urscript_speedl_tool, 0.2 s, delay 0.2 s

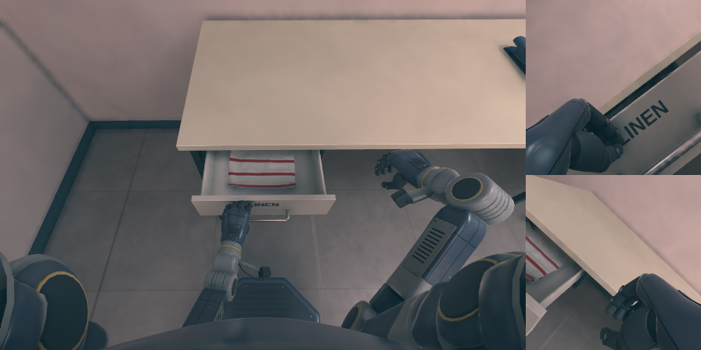R 311 548 307, -3 98 17, -18 -17 97, 18, tips 15 30 124, 21 63 125, 4 63 125, -13 64 122, -28 65 109. L -49 713 284, 12 71 70, -12 71 -69, 0, tips 15 -43 123, 22 -53 126, 4 -49 125, -13 -51 122, -28 -53 109. Base. Head 0 60. Camera 1450, 0 87 50, 100 0 0

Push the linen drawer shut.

speedl(in_tool([0.000, 0.000, 0.000, 0.00, 0.00, 0.00]), a=5) # right
rq_move(206) # right
set_thumb([0.000, 0.000, 0.000]) # right
set_index([0.000, 0.000, 0.000]) # right
set_middle([0.000, 0.000, 0.000]) # right
set_ring([0.000, 0.000, 0.000]) # right
set_little([0.000, 0.000, 0.000]) # right
speedl(in_tool([-0.022, -0.067, 0.073, 0.00, 0.00, 0.00]), a=5) # left
rq_move(255) # left
set_thumb([0.000, 0.000, 0.000]) # left
set_index([0.000, 0.000, 0.000]) # left
set_middle([0.000, 0.000, 0.000]) # left
set_ring([0.000, 0.000, 0.000]) # left
set_little([0.000, 0.000, 0.000]) # left
set_base([0.000, 0.000, 0.00])
set_head([0.00, 0.00])
